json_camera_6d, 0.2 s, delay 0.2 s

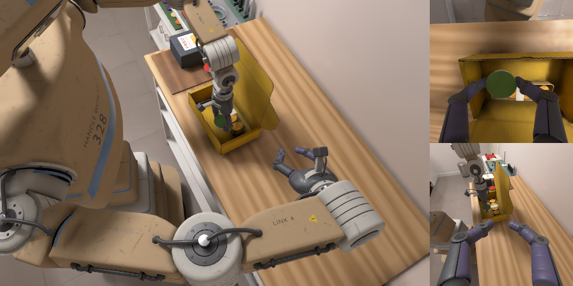R 176 22 663, -17 -48 86, 98 -11 14, 25, tips 0 -21 146, 0 21 147. L 21 -74 984, -2 51 86, -49 -75 44, 43, tips 0 30 146, 0 -30 146. Base. Camera 936, 6 -44 -90
{"right": {"position": [0.176, 0.022, 0.663], "rotation": [-0.030, -0.873, -0.487, 0.985, -0.109, 0.136], "gripper": 0.025, "thumb": [0.000, -0.021, 0.146], "index": [0.000, 0.021, 0.147]}, "left": {"position": [0.021, -0.074, 0.984], "rotation": [-0.871, 0.417, -0.260, -0.491, -0.755, 0.435], "gripper": 0.043, "thumb": [0.000, 0.030, 0.146], "index": [0.000, -0.030, 0.146]}, "base": [0.000, 0.000, 0.000]}

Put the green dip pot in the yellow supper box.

{"right": {"position": [0.177, 0.023, 0.664], "rotation": [-0.030, -0.874, -0.485, 0.985, -0.109, 0.135], "gripper": 0.025, "thumb": [0.000, -0.020, 0.146], "index": [0.000, 0.021, 0.147]}, "left": {"position": [0.016, -0.049, 1.030], "rotation": [-0.871, 0.417, -0.261, -0.491, -0.754, 0.436], "gripper": 0.028, "thumb": [0.000, 0.022, 0.144], "index": [0.000, -0.016, 0.143]}, "base": [0.000, 0.000, 0.000]}
